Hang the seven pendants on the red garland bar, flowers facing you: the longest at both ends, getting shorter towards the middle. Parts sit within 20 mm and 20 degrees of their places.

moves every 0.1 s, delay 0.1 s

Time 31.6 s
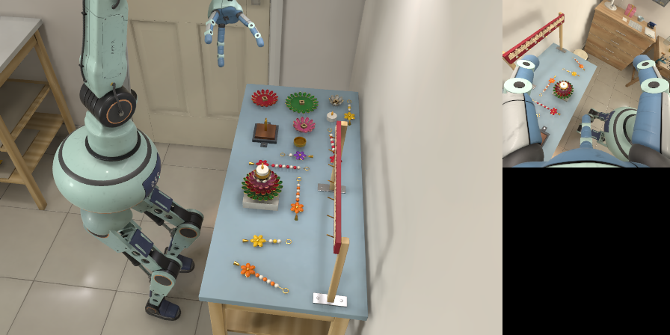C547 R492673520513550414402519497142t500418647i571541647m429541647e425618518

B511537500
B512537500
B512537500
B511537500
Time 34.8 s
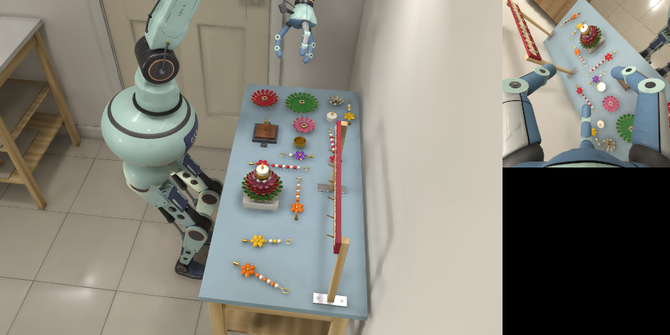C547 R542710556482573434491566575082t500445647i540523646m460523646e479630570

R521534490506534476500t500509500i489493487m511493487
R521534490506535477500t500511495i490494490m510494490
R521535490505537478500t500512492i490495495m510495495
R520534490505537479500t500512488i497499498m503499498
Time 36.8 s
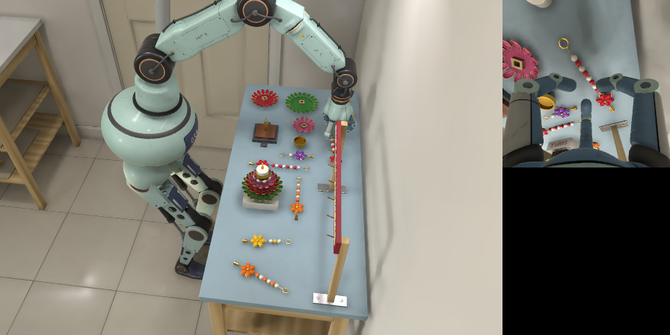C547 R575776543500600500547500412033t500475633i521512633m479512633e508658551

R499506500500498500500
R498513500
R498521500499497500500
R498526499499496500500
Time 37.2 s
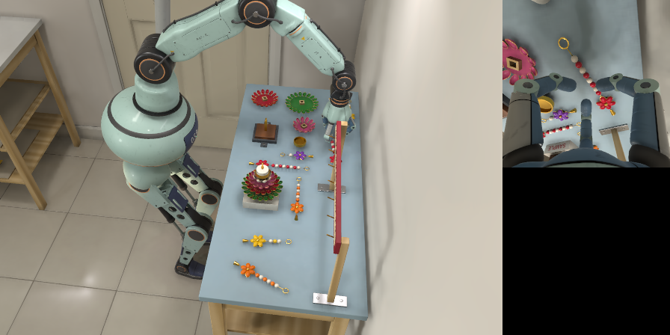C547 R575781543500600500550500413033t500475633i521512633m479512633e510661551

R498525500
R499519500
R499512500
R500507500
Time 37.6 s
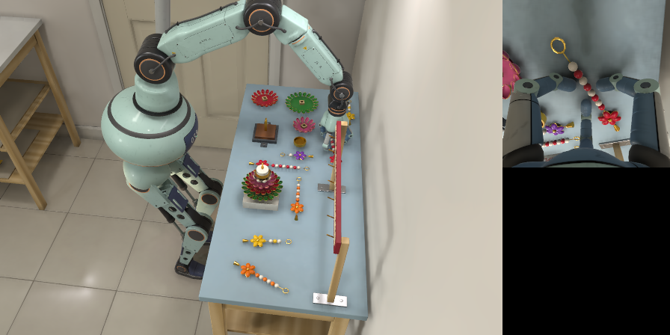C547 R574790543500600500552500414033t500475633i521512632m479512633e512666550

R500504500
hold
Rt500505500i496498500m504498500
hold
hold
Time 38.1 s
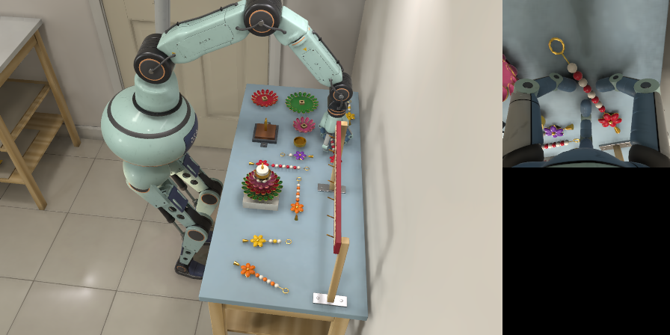C547 R574790543500600500552499414029t500478632i520511632m480511632e513666550

Rt500503501i497498501m503498501
Ri497498501m503498501
Rt500497501i497498501m503498501
Ri496498501m504498501
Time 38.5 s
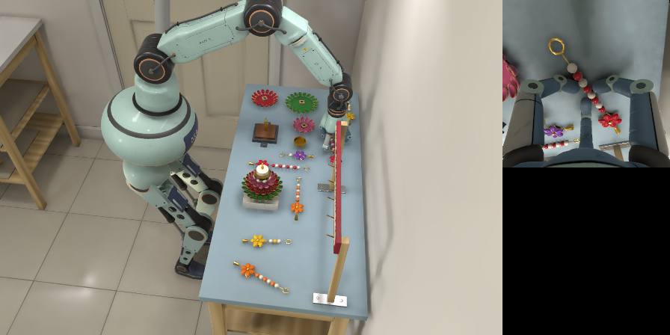C547 R574790543500600500552500414020t500482632i516509632m484509632e513666550

Ri496498501m504498501
R499503500t500498501i496498501m504498501
Ri501501501m504498501
Rt500502500i499500500m501500500
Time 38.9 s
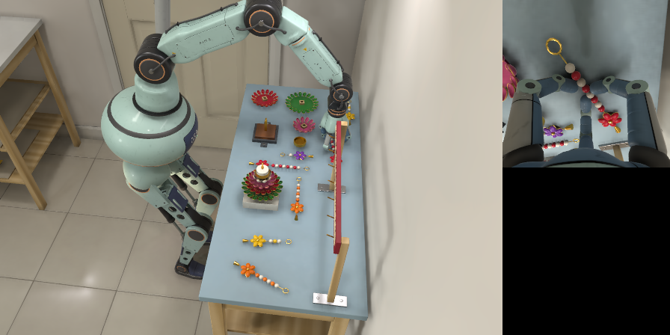C547 R574790542500600500552499414017t500479632i513507632m488506632e513666550

Rt500504499i496498498m503499498
Ri495498497m503499497
Rt500503499m504498498
Ri495498498
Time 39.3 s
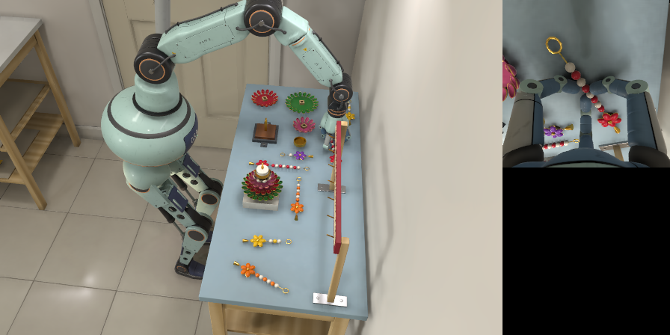C547 R574790543500600500552500414014t500482631i513507631m488506631e513666550

hold
hold
R500498501
R500493501500501500500
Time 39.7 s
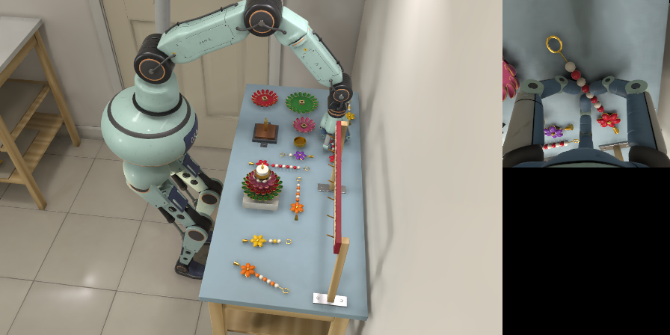C547 R574789543500600500551500414013t500483631i512506632m488505632e512666550

R498484498499504496500
R495477494498509491500
R490471487497517485500
R486468481497523480500
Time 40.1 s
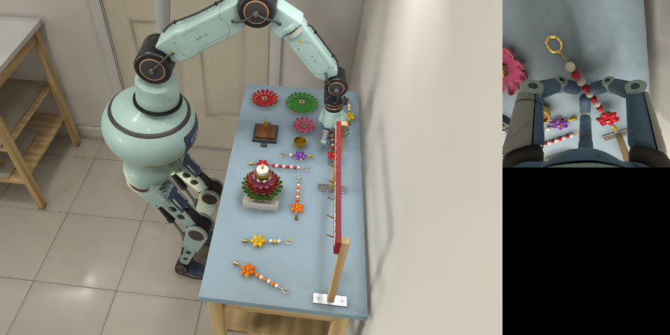C547 R573780540513599496538491408013t500483631i512506632m488505632e505654550

R485471480500523479500
R486476480503520480500
R486478478505520480500
R483476475509522478500
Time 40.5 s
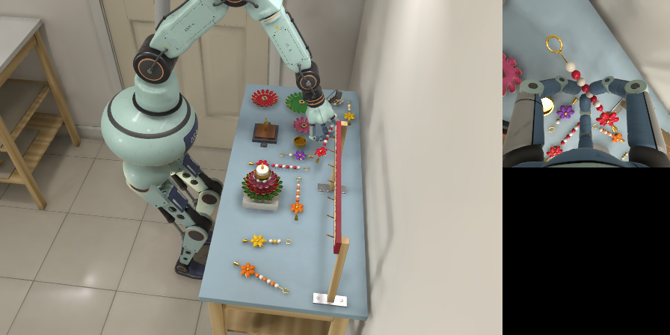C547 R566767529545589490497490401013t500483631i512506632m488505632e492640548

R481475470512524476500
R481475466515524475500
R481476464518523474500
R482478464520521474500
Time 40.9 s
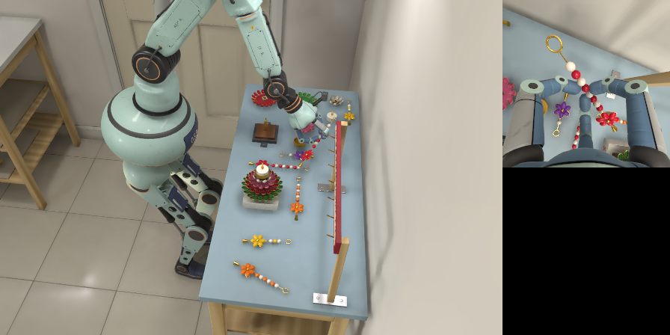C547 R559757517569572489468516407013t500483631i512506632m488505632e481633541

R483480463522520474500
R485480461524519474500
R487481460524516474500
R489482460523513473500
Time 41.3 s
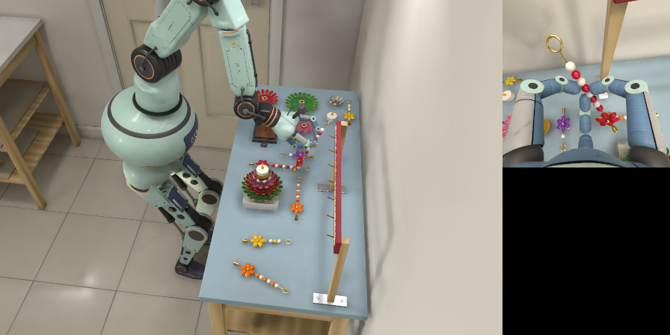C547 R552747501589544488460561431013t500483631i512506632m488505632e479636529

R491486464521509475500
R495490472516506481500
R498494481510503488500
R499498492504501494500
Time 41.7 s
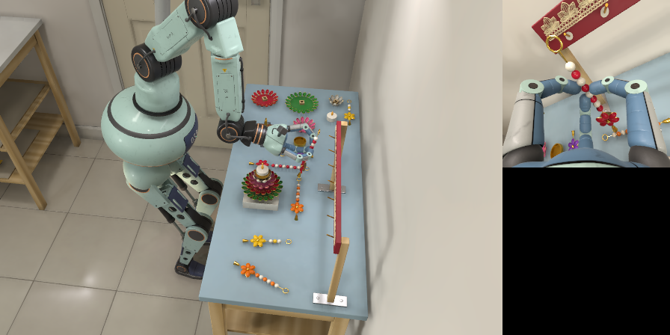C547 R549741489597521487475585453013t500483631i512506632m488505632e480643516

hold
hold
R501500500
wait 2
R501500499
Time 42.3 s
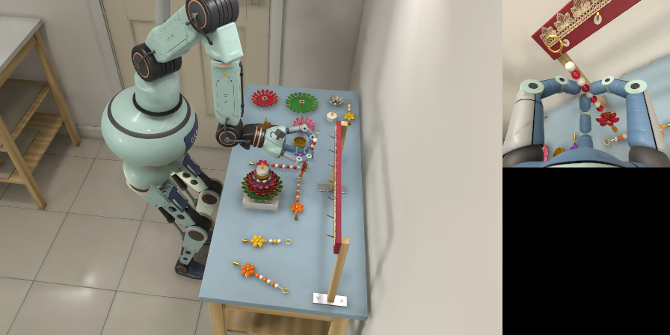C547 R549741488597519487477585453013t500483631i512506632m488505632e480644515

hold
hold
R504500500
R508500500
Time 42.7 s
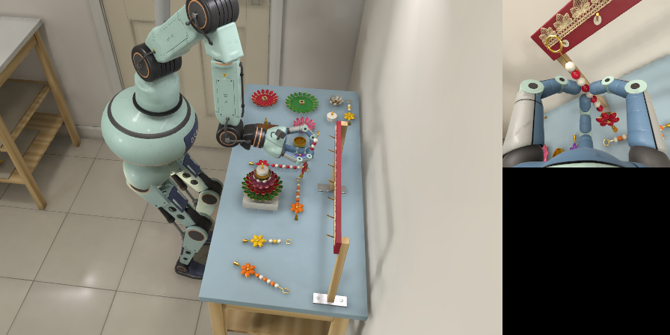C547 R550741488597519487477585453013t500483631i512506632m488505632e481644515

R512501500
R514502500
R513503499
R511505499
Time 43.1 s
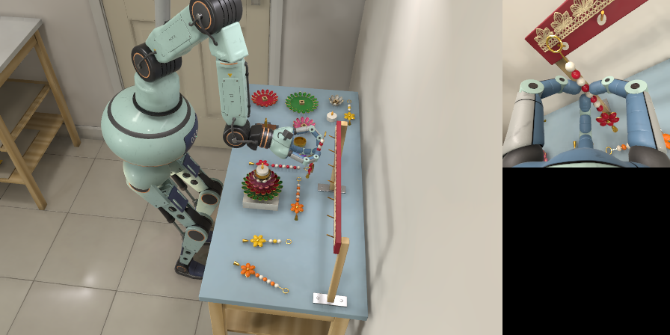C547 R555742488597519487477585453013t500483631i512506632m488505632e483646516

R510505499
R509506499
R506505499
R504504499
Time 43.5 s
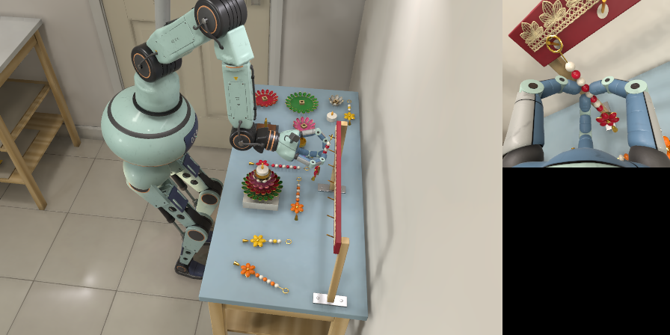C547 R559744487597519487477585453013t500483631i512506632m488505632e486648516

hold
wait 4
R499500500
hold
hold
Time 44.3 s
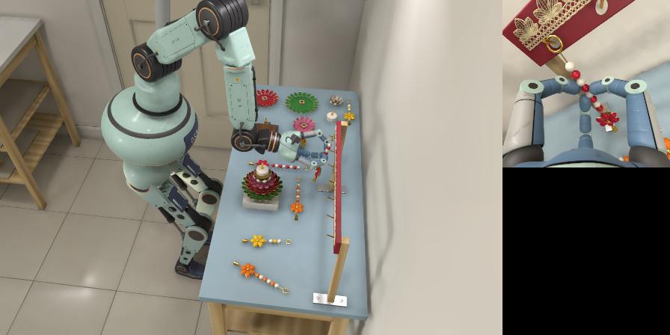C547 R559745487597519487477585453013t500483631i512506632m488505632e486649516

hold
Ri496499498m503500498
Rt500499500i500501499m499502499
Rt500497501i504503500m495505500
Ri505504501m494505501
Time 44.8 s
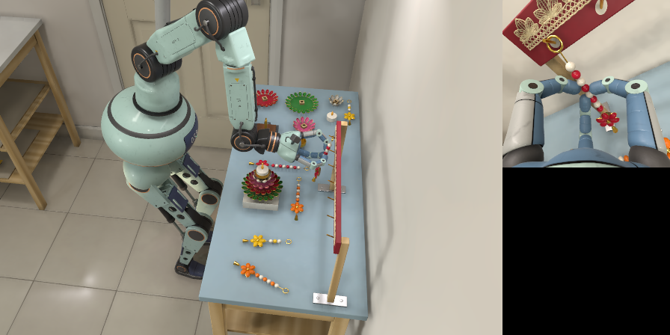C547 R559745487597519487477585453016t500482631i514507632m487506631e486649516

Rt500497502i505504501m495505502
Rt500499501i503502501m497502501
hold
hold
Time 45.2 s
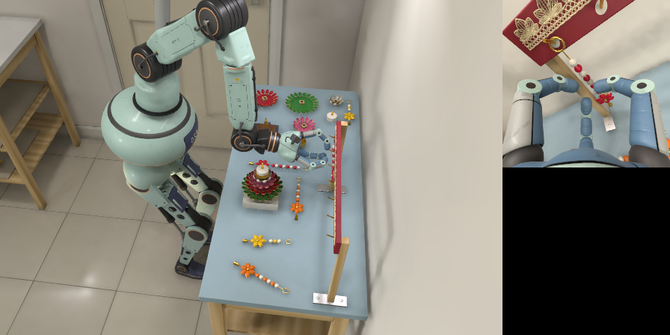C547 R559745487597519487477585453025t500479633i518511633m482510633e486649516

hold
hold
hold
R496500501
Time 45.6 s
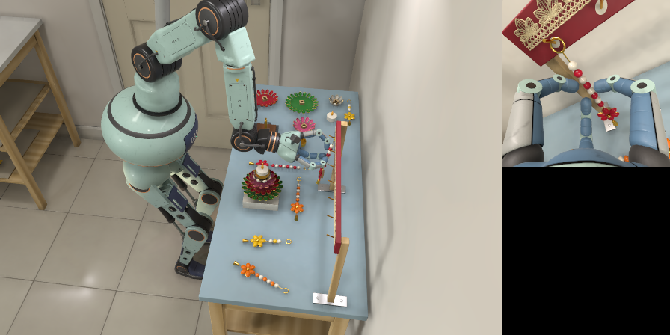C547 R559745487597519487477585453025t500479633i518510633m482510633e486649516

R492500502499500501500
R488499501494501505500
R486498499487501510500
R486497497479501517500
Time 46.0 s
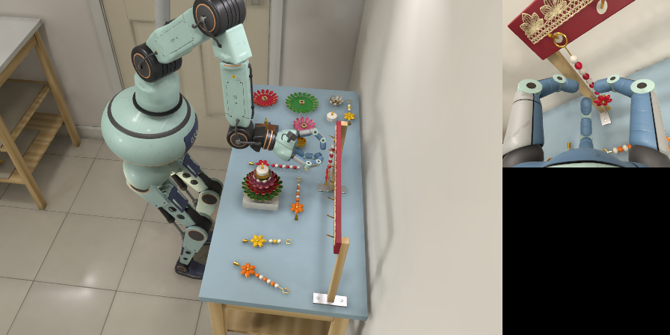C547 R554744487595525483470578445025t500479633i518510633m482510633e483645518

R487496495474500523500t500496500i503502500m497502500
R488495493471498526500
R488496491471496527500
R488497489472493528500
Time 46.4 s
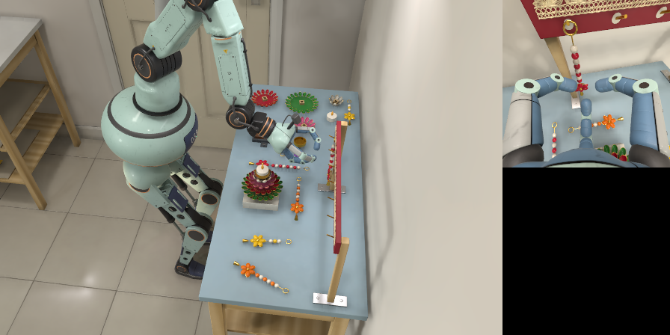C547 R548743483580551468450527418032t500476633i521512633m479512633e475633529

R489498488474491529500i501500500
R489500487476488531500
R490503488480486531500
R491506490486487527500
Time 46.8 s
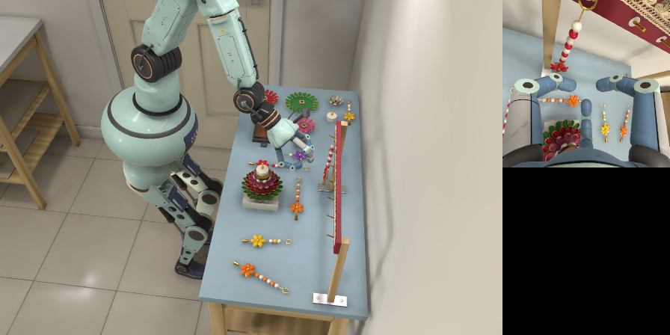C547 R543744478561569461463481409033t500475633i521512633m479512633e470628536

R494508492492489521500
R495508493494490519500
R496513496496488522500
R497522499499483526500
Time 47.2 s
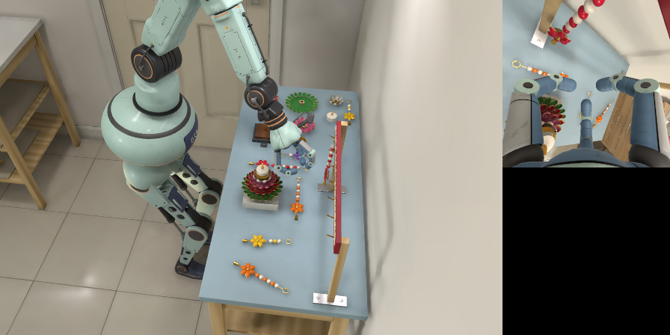C547 R540750475540584464493463407033t500475633i521512633m479512633e472630535

R498531501504481528500
R500538506510481527500
R502542512514483523500
R504545517516486519500
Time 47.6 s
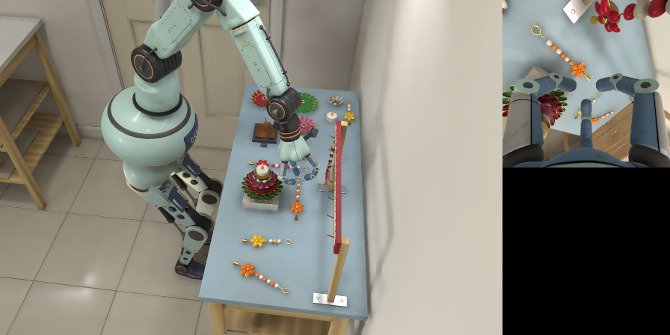C547 R539765478515597483526479406033t500475633i521512633m479512633e484640527

R504539516514490515500
R503528512510494509500
R501516507506497505500
R500507503503499502500
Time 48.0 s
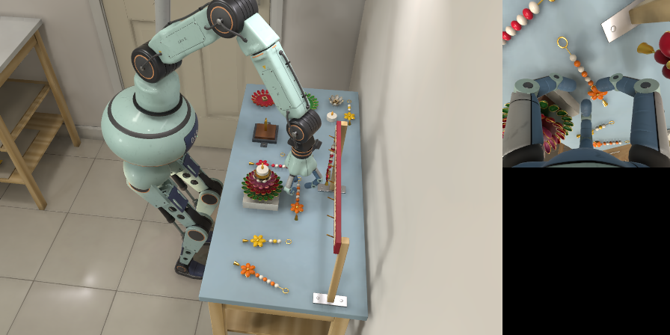C547 R540779484500600500538500408033t500475633i521512633m479512633e493652521

hold
hold
R498508498
R497517497
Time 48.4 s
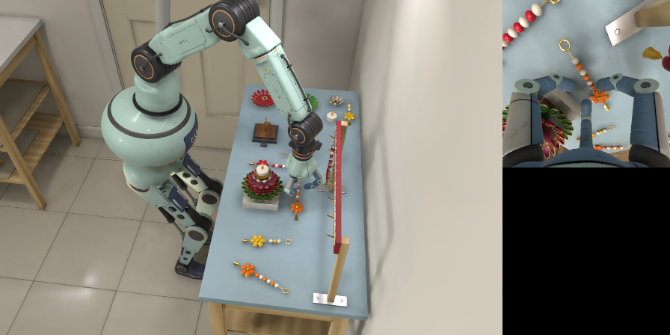C547 R540780484500600500538500408033t500475633i521512633m479512633e494653521

R497522497
R498524499
R499518499
R500511500
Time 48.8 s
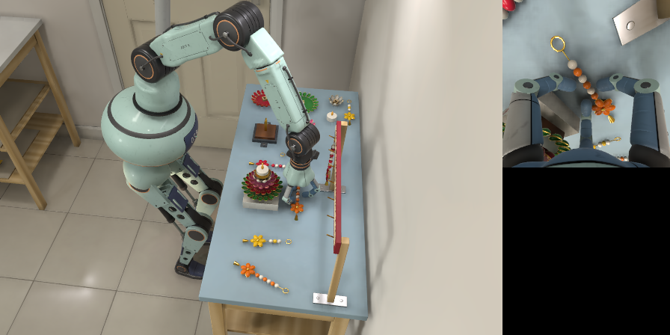C547 R539789483500600501538501408033t500475633i521512633m479512633e497659518

R500505500499500499500
Rt500505500i496498501m504498501
hold
hold
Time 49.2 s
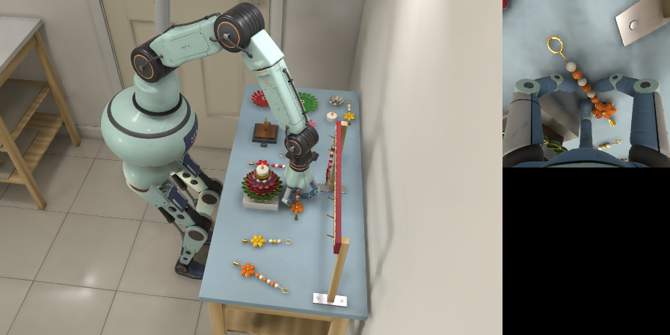C547 R539790483501600499538499408025t500480632i518510632m482510632e497659518

Rt500503501i496498501m504498501
Ri496498501
Rt500503501i496498501m504498501
Rt500503501i496498501m504498501
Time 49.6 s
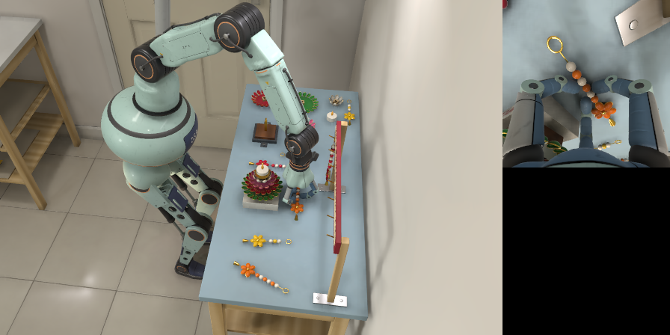C547 R539790483501600499538499408017t500483632i514508632m486508632e497659518

Rt500503500i496498500
Rt500504500i500501500m504498500
Rt500504500i501501500m504498500
hold
